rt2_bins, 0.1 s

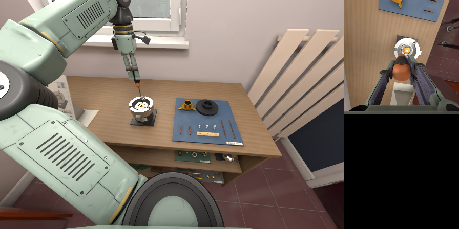R 703 171 269, 0 1 -100, -99 -11 0, 31. Base. Camera 234 1 521, 67 1 -74, 1 -100 0

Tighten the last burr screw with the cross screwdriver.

0 127 128 128 129 128 173 209 128 128 128
